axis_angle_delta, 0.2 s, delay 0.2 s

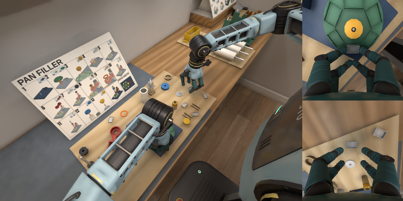R 416 -238 53, 0 0 -100, -95 33 0, 41, tips 19 -29 131, 19 28 131, -19 28 131, -19 -28 131. L 342 100 50, -1 0 -100, -85 -52 0, 26, tips 18 22 131, 19 -21 131, -19 -7 131, -19 6 131. Base. Camera 204 262 608, 43 -43 -79, -74 -67 -3

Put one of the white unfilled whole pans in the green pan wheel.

right position: 0.0 0.0 0.0; thumb: 0.0 0.0 0.0; index: 0.0 0.0 0.0; middle: 0.0 0.0 0.0; ring: 0.0 0.0 0.0
left position: 0.0 0.0 0.1; rotation: -0.63 -0.77 0.00 0.7; gripper: 4.4; thumb: 0.0 1.0 0.0; index: 0.0 -1.1 0.0; middle: 0.0 -1.9 0.0; ring: 0.0 1.9 0.0
base: 0.0 0.0 0.0
